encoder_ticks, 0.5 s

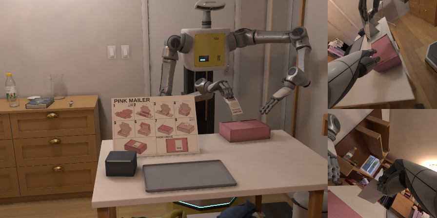R joints 4 14 -36 116 -42 -31 52, 597 -59 227, 78 24 -58, 55 17 82, 0, tips 17 44 133, 25 55 135, 6 57 135, -12 52 130. L joints 81 59 -118 84 -23 31 90, 618 221 121, -1 5 -100, -17 98 5, 40, tips 30 -104 102, 29 -155 105, 5 -166 110, -19 -156 105. Torso joints 805. Base. Camera 2279 -819 633, -94 22 -25, 23 97 -2
2099,2209,1641,3366,1573,1700,2637,0,17,44,133,25,55,135,6,57,135,-12,52,130,2975,2724,705,3003,1781,2400,3072,40,30,-104,102,29,-155,105,5,-166,110,-19,-156,105,805,0,0,2048

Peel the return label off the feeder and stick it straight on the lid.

2114,2057,1608,3164,1193,1576,2894,0,11,58,128,23,46,132,6,52,133,-12,53,130,2975,2723,705,3002,1781,2399,3072,40,30,-105,102,29,-155,105,5,-165,111,-19,-156,105,805,0,0,2048
